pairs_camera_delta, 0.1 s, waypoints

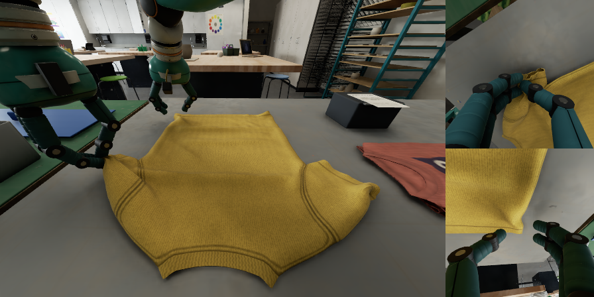R -143 -123 441, -18 54 83, -97 4 -24, 41, tips 0 -29 144, 12 28 147, -12 28 148. L -207 13 239, 0 82 57, 53 -48 70, 0, tips 0 9 144, 12 -3 146, -12 -2 147. Base. Head 0 35. Camera 198, 0 -82 -57

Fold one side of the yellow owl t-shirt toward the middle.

R: position x=-4 y=+7 z=-10 rotation rx=-3.6 ry=-0.2 rz=-4.4 grip=-1 thumb thumb_x=+0 thumb_y=+0 thumb_z=+1 index index_x=+0 index_y=+1 index_z=+0 middle middle_x=+0 middle_y=+1 middle_z=+0 | L: position x=+0 y=+0 z=+0 rotation rx=+0.3 ry=+0.3 rz=+0.6 thumb thumb_x=+0 thumb_y=-25 thumb_z=-15 index index_x=+0 index_y=+20 index_z=-12 middle middle_x=+0 middle_y=+22 middle_z=-13 | base forward=+0 left=+0 turn_left=+0.0 | head pan=+0.5 tilt=+0.3
